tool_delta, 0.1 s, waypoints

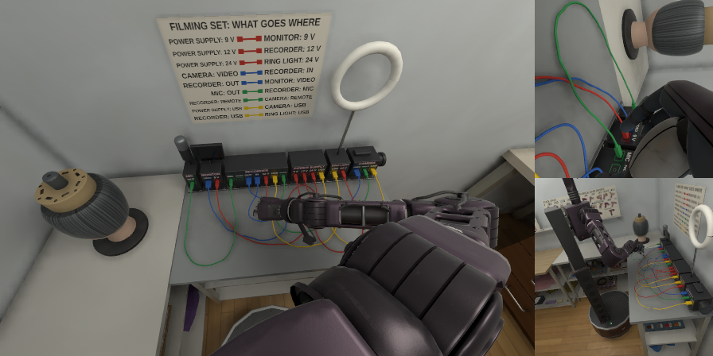R -4 570 319, -11 78 61, -99 -5 -12, 29, tips 13 11 104, 13 68 105, 6 37 62, -8 34 55, -18 33 50. Base. Head -35 52. Camera 701, 0 79 61, 100 0 0

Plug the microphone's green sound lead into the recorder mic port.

done
